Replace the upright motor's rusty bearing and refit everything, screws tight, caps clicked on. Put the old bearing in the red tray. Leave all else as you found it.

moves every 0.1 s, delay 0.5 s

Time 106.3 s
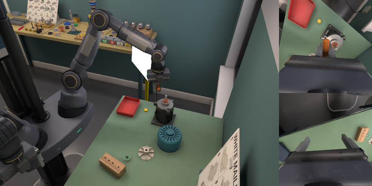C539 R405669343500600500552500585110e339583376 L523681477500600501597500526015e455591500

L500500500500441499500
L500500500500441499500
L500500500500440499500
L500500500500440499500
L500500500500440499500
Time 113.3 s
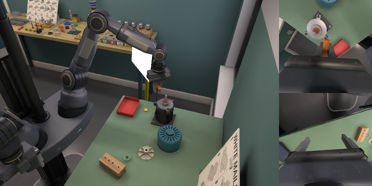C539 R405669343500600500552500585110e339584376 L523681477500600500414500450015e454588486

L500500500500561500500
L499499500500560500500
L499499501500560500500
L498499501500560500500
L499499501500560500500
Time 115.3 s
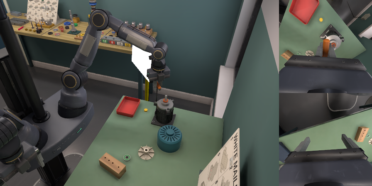C539 R405669343500600500552500585110e339584376 L524679477500600500600500508015e455591500

L499500500500557500500
L499503500500536500500
L499506500
L499505500500502500500
hold
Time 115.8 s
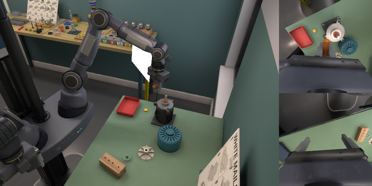C539 R405669343500600500552500585110e339584376 L524679477500600500561500421015e455592502

hold
L499500501500477500500
L499500501500453500500
L499500501500444500500
L499500500500442499500
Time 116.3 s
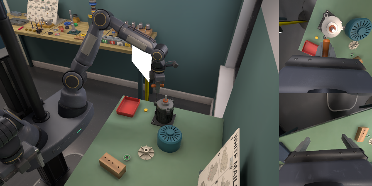C539 R405669343500600500552500585110e339583376 L524681477500600501511501401015e456593504

L499500500500443499500
L499500500500444500500
L499500500499444500500
L499500500500443500500
L500500500500444500500
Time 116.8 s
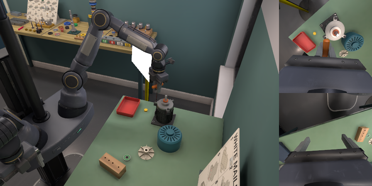C539 R405669343500600500552500585110e339584376 L524681477500600500560500420015e456592502

L500500500500444500500
L500500500500443499500
L499500500500444499500
L500500500500444499500
L500500500500444499500
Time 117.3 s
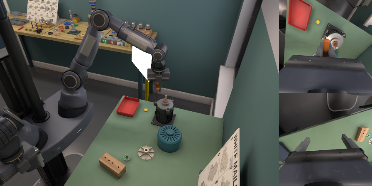C539 R405669343500600500552500585110e339584376 L523681477499600501597500522015e455591498

L500500500500444499500
L500500500500445499500
L500500500500444499500
L500500500500444498500e498499497
L500500500500444498500
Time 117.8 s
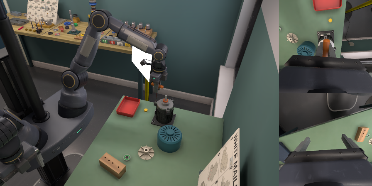C539 R405669343500600500552500585110e339584376 L523681477499600501529500596015e455590495

L500500501500444499500
L501500501500444499500
L500500500500445499500
L500500501500444499500
L500500501500443499500
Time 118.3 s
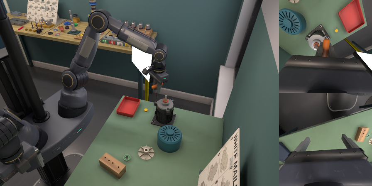C539 R405670343500600500552500585110e339584376 L523680477499600500440499580015e454589492

L500500501500444499500
L500500500501443499500
L500500501501445500500
L499500501500449500500
L499500501500467499500
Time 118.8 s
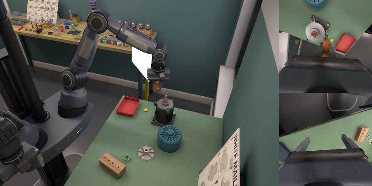C539 R405669343500600500552500585110e339584376 L523680477500600499402499479015e453588488

L499500501500487499500
hold
hold
L499496500
L499491500
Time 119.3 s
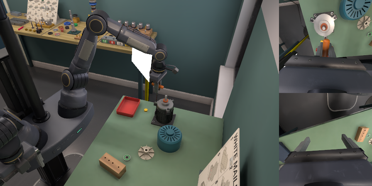C539 R405669343500600500552500585110e339584376 L524680477500600500457500410015e453588483

L499487501
L499485501
L499478500
L498472499500501500500
L496475495500508500500
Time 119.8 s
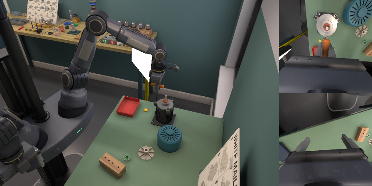C539 R405669343500600500552500585110e339584376 L524680477500600500467500406015e452588483

L493484490500518500500
L490494481500530500500
L486500475500539500500
L484504472500544500500
L483506471500547500500
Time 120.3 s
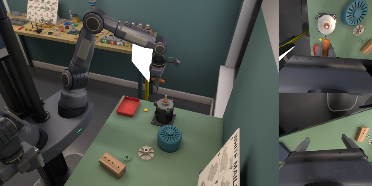C539 R405669343500600500552500585110e339584376 L523669477501600500465500406015e448586485

L483508469500548500500
L484509471500547500500
L484509471500546501500
L483509471500547501500
L483509470499548500500
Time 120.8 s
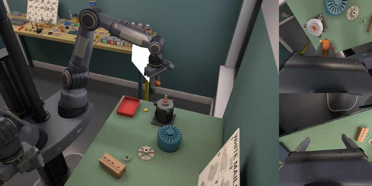C539 R405669343500600500552500585110e339584376 L518667467501600500421500439015e446585487

L483509471499547500500
L484508471500547500500
L483509470500548500500
L483509471500547500500
L483509471499547500500
